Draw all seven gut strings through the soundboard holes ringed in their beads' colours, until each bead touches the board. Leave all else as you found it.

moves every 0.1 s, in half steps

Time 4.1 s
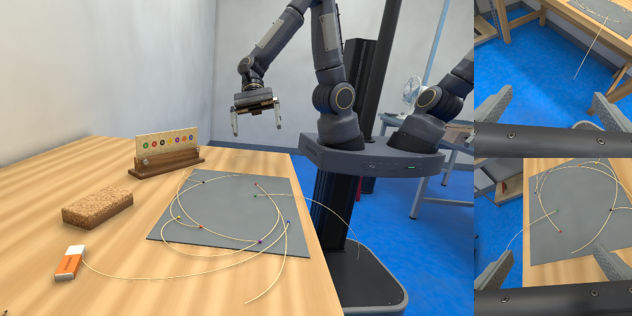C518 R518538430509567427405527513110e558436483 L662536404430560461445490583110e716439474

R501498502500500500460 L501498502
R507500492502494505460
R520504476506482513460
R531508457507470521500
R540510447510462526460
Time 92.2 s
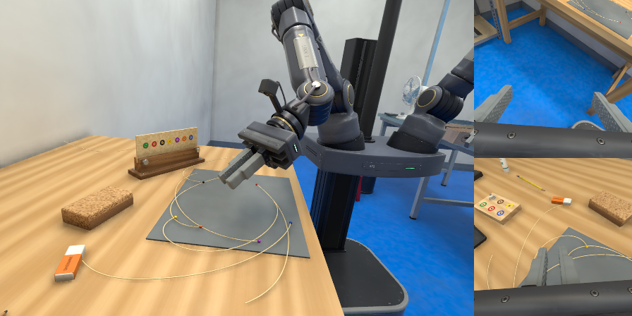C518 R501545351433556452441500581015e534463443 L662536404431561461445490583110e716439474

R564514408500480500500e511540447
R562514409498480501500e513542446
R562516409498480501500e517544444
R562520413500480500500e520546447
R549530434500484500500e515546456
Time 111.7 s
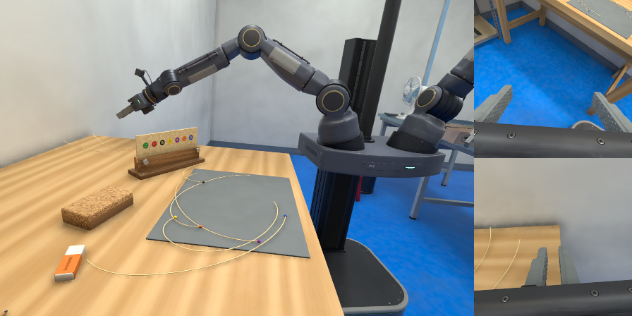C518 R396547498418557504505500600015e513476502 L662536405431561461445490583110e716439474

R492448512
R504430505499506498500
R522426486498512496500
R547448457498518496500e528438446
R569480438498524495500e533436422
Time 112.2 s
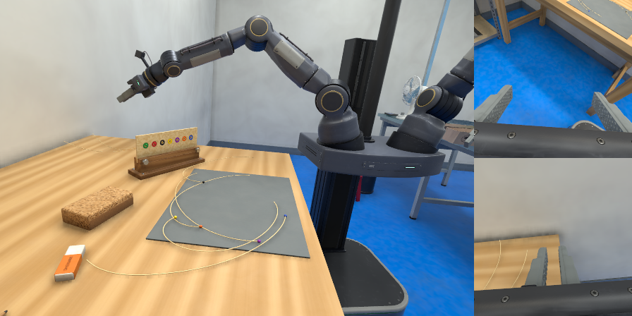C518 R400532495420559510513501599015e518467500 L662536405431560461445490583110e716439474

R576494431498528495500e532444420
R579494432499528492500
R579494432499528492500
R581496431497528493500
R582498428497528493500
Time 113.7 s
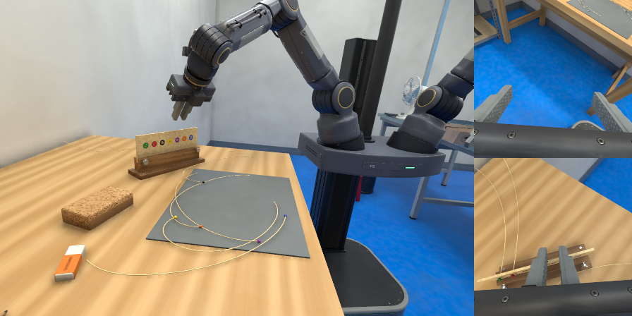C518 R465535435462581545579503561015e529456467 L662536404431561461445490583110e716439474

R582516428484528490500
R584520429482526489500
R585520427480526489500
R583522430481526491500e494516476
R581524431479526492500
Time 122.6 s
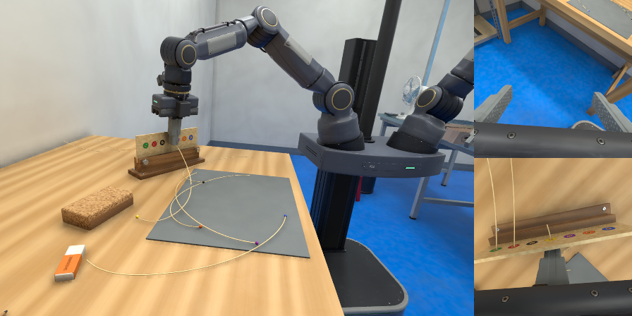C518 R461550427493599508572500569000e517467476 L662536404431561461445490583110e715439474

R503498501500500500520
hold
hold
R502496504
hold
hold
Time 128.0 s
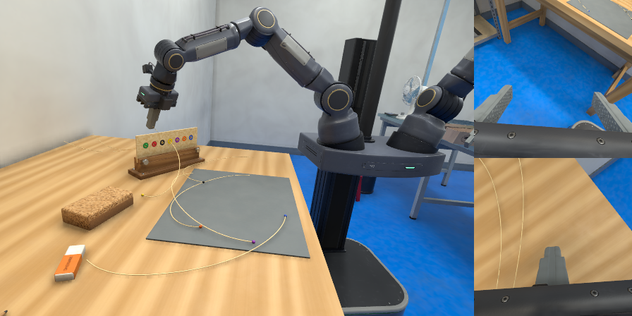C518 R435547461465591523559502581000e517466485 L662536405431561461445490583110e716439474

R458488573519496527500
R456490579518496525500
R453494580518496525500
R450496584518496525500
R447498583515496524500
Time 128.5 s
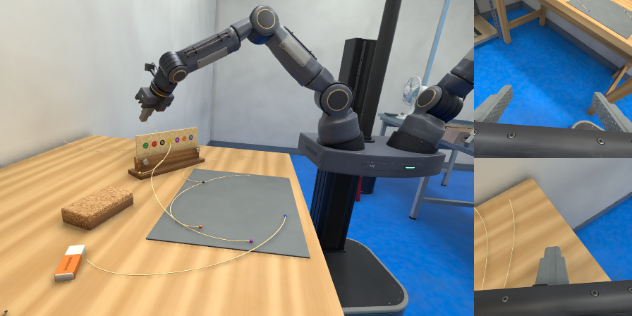C518 R421546483445575536556501583000e518464486 L662536405431561461445490583110e716439474

R448500585514496522500e488518517
R449502582513496520500
R448502580513496520500
R455504571512498517500
R466502555508498514500
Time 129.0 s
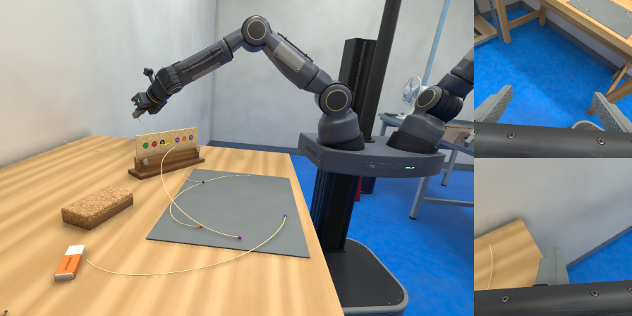C518 R408547503432560542553500585000e514471490 L662536405431560461445490583110e716439474

R479500536507498510500
R493498514
hold
hold
hold
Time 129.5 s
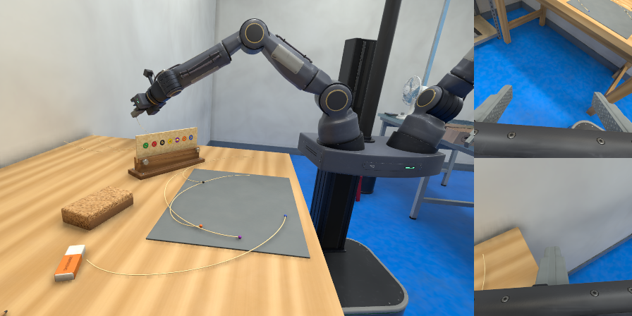C518 R406547506430557543552500585000e513473490 L662536405431560461445490583110e716439474

R501498502
hold
hold
hold
R503498501
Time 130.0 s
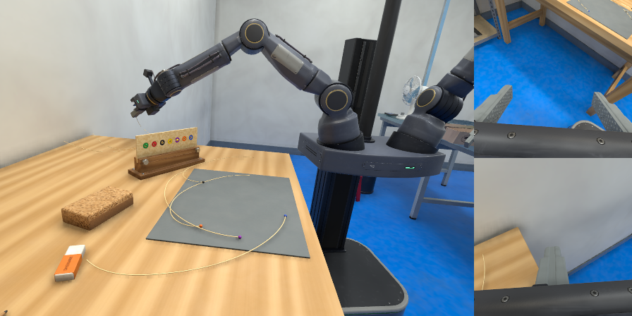C518 R406547507430557543552500585000e513473490 L662536405431561461445490583110e716439474

hold
hold
hold
hold
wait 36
R499498507
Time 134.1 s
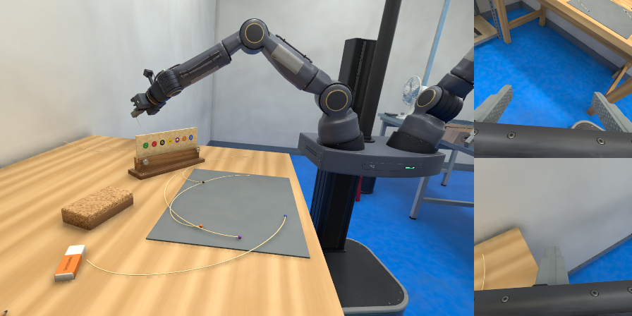C518 R406547507430557543552500585000e513473490 L662536405431560461445490583110e716439474

R494498511
R493498514
R493498514
R493498514
R493498514
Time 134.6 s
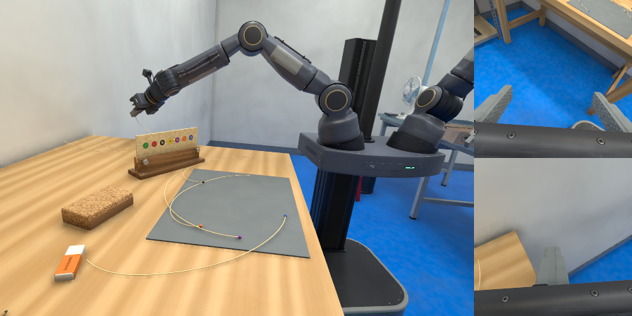C518 R404548510430557543552500585000e512474492 L662536405431560461445490583110e716439474

hold
hold
hold
R501498502
R501498502
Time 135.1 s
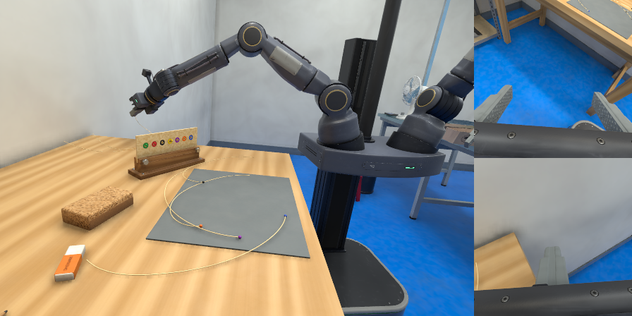C518 R403547511430557543552500585000e512475492 L662536405431560461445490583110e716439474

hold
hold
hold
hold
hold
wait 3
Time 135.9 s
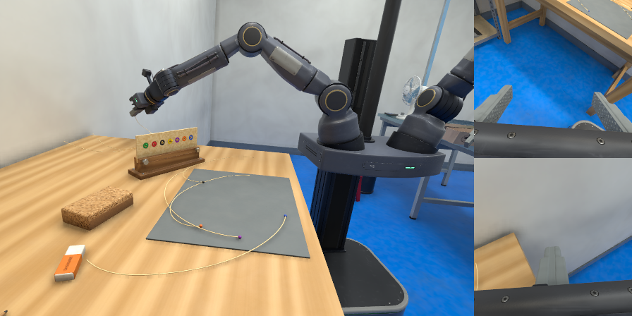C518 R403547511430557543552500585000e512475492 L662536405431560461445490583110e716439474

hold
hold
hold
hold
hold
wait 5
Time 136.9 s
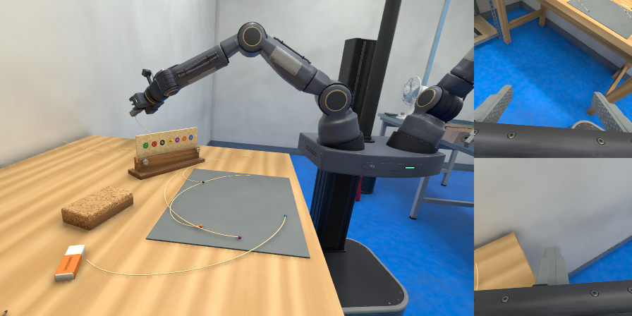C518 R403547511430557543552500585000e512475492 L662536405431560461445490583110e716439474

hold
hold
hold
hold
hold
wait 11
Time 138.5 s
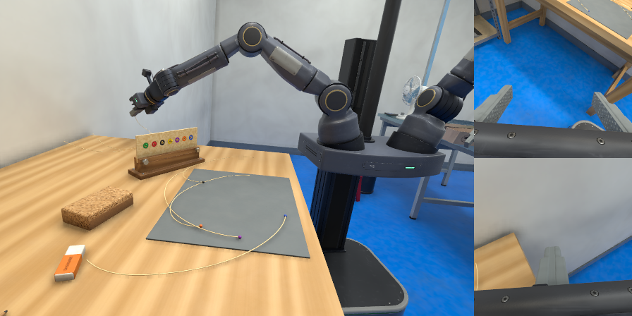C518 R403547511430557543552500585000e512475492 L662536405431560461445490583110e716439474

hold
hold
hold
hold
hold
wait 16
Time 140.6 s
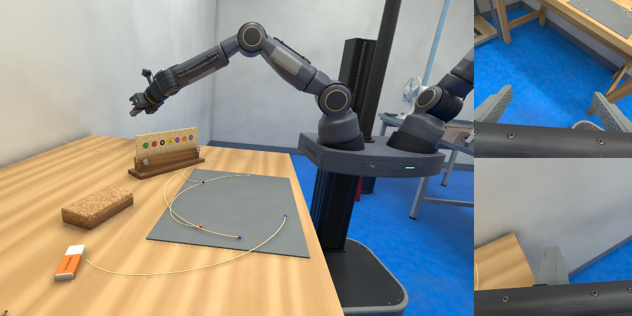C518 R403547511430557543552500585000e512475492 L662536405431560461445490583110e716439474

hold
hold
hold
hold
hold
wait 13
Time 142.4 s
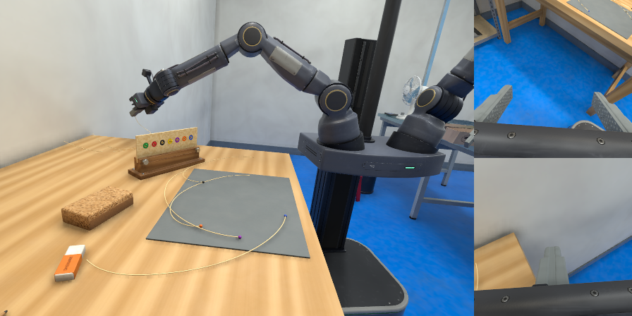C518 R403547511430557543552500585000e512475492 L662536405431560461445490583110e716439474

hold
hold
hold
hold
hold
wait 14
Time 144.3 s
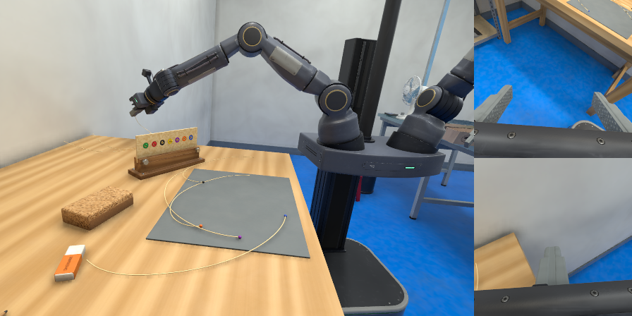C518 R403547511430557543552500585000e512475492 L662536405431560461445490583110e716439474

hold
hold
hold
hold
hold
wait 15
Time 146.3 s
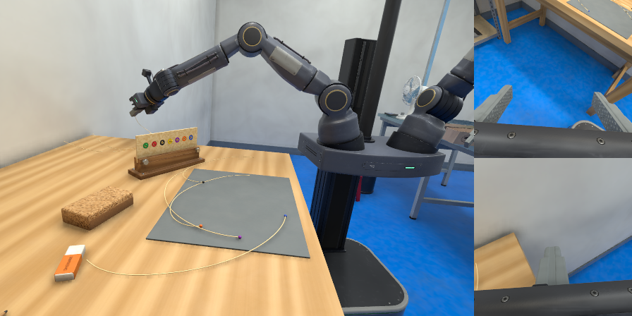C518 R403547511430557543552500585000e512475492 L662536405431560461445490583110e716439474

hold
hold
hold
hold
hold
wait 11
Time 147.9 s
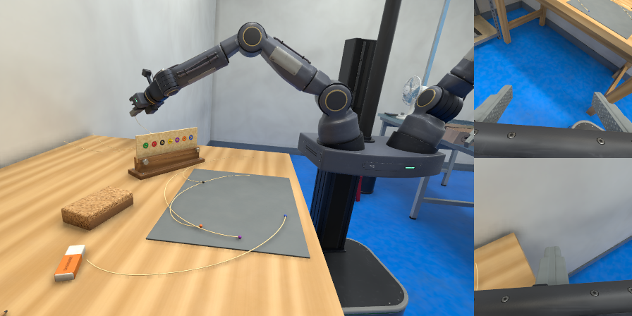C518 R403547511430557543552500585000e512475492 L662536405431560461445490583110e716439474

hold
hold
hold
hold
hold
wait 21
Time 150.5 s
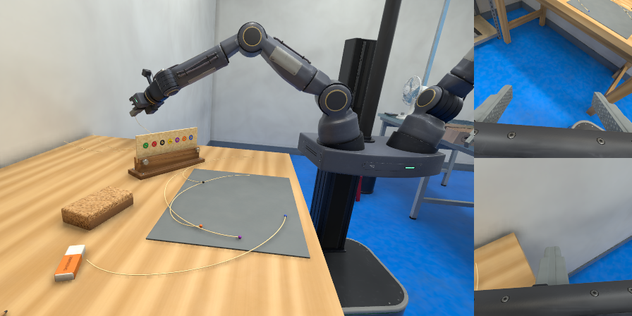C518 R403547511430557543552500585000e512475492 L662536405431560461445490583110e716439474

hold
hold
hold
hold
hold
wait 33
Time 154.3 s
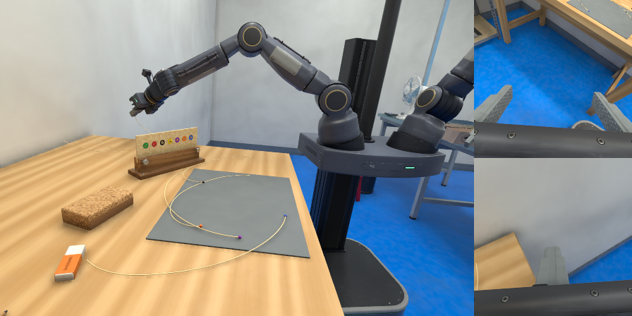C518 R403547511430557543552500585000e512475492 L662536405431560461445490583110e716439474

hold
hold
hold
hold
hold
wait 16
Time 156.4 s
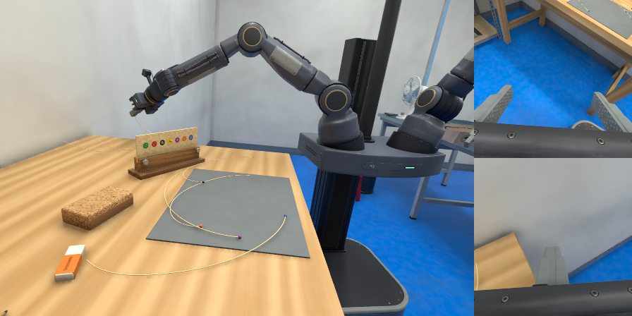C518 R403547511430557543552500585000e512475492 L662536405431560461445490583110e716439474

hold
hold
hold
hold
hold
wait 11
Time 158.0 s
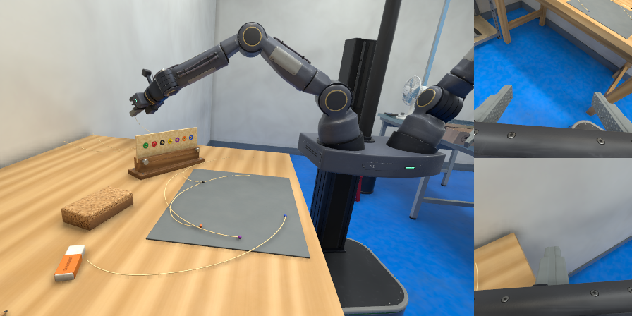C518 R403547511430557543552500585000e512475492 L662536405431560461445490583110e716439474

hold
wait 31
R503498501500500500515
hold
hold
hold
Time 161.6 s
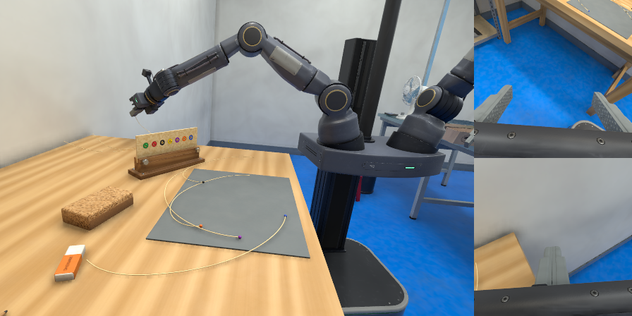C518 R403547511430557543552500585005e512475492 L662536405431560461445490583110e716439474

hold
hold
hold
hold
hold
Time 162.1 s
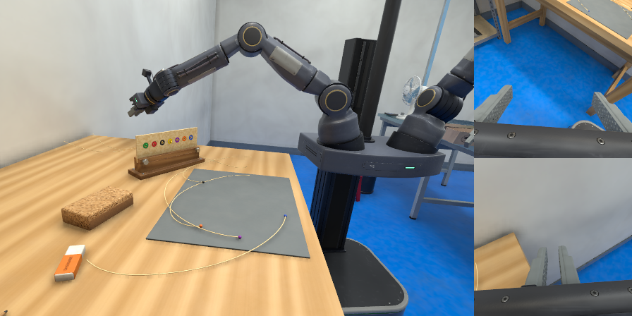C518 R403547511430557543552500585015e512475492 L662536405431560461445490583110e716439474

R498482505
R493456514
R496434515498508501500
R506422513497522499500e507488506
R523436496496536495500
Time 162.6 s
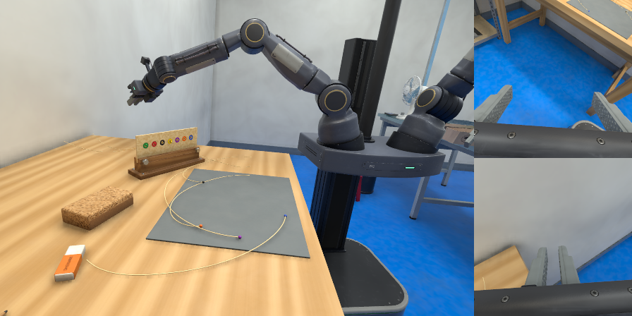C518 R402535513434558547559501581015e514472494 L662536405431560461445490583110e716439474

R539466480493548494500
R549486467491554495500
R555490466491558495500
R560492467490558493500
R563496465489558494500
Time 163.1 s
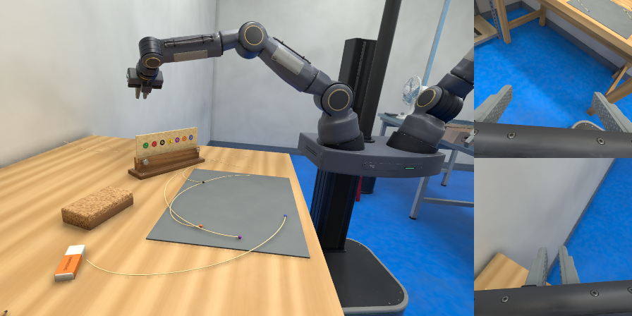C518 R415529505466565567590502543015e510477483 L661536405431561461445490583110e716439474

R571500464486558498500
R576504464484558498500
R582508463482556499500
R587514463480556500500
R593514463479556503500
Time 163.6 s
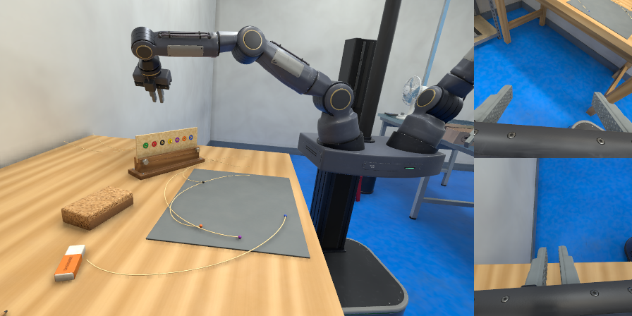C518 R435531495502577564600504492015e509480478 L662536405431561461445490583110e716439474

R595518462477554504500e519456529
R601522461476554506500
R602526463478554510500
R606530463479554512500
R606532463480550513500
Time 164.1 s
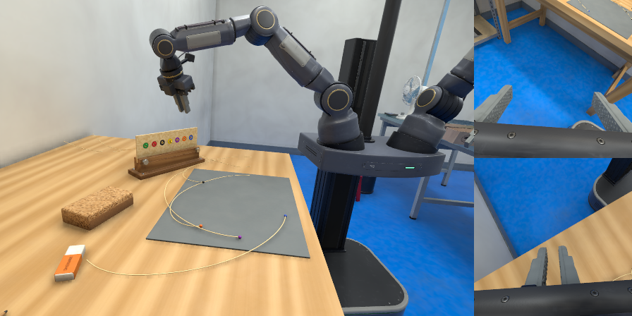C518 R462538484522589541583505445015e519463486 L662536405431561461445490583110e716439474

R607532465479548516500
R604534468481546517500
R601536472482544519500
R602536474483542521500
R599534475485540520500
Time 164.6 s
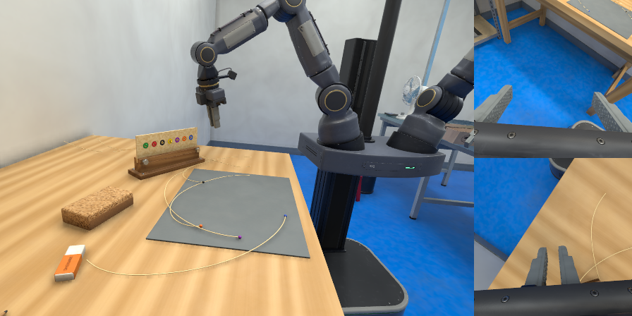C518 R489547475517597517554505416015e539445486 L662536405431561461445490583110e716439474

R600536473485540520500
R593536473487538519500
R590538475487536519500
R566542481489526514500
R535546491494514507500
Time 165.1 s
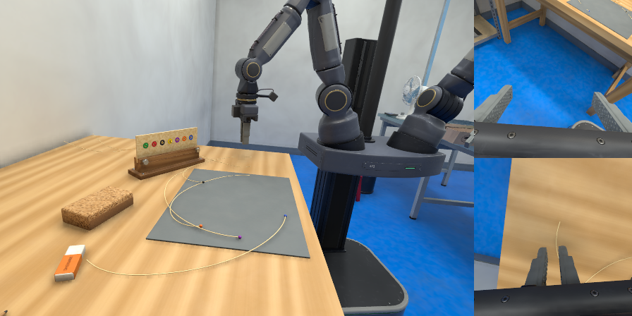C518 R513558467502600502522501402015e555437483 L662536405431560461445490583110e716439474

R512534497496506502500
R504516500
hold
hold
hold
hold
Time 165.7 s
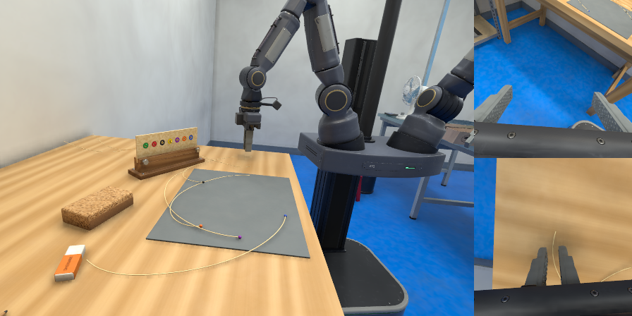C518 R515563467501600500520500402015e552438483 L662536405431560461445490583110e716439474

R498498501
R496500502
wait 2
R501498502
hold
R498500501
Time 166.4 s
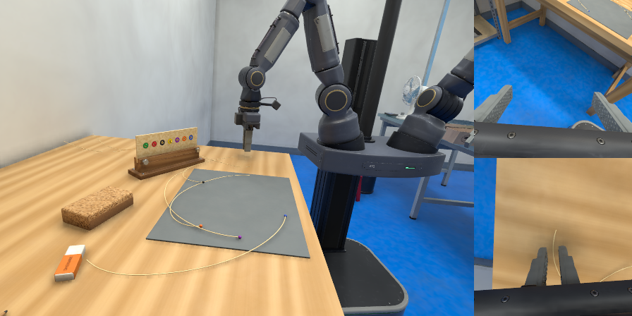C518 R514563467501600500520500402015e552438483 L662536405430560461445490583110e716439474

R488510499
R481520497502502499500
R485522500
R493520499
R498516501
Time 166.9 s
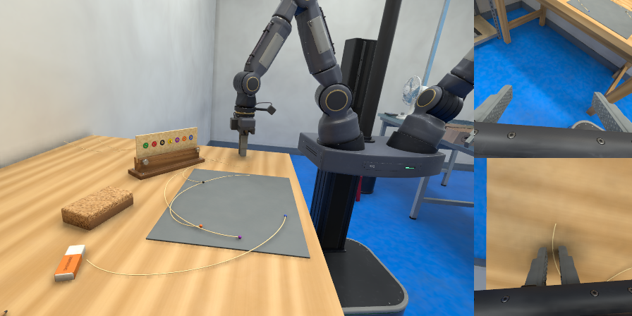C518 R511568466502600501519500402015e545442484 L662536405430560461445490583110e716439474

R501508502
R501502502
hold
hold
R501502502500500500485
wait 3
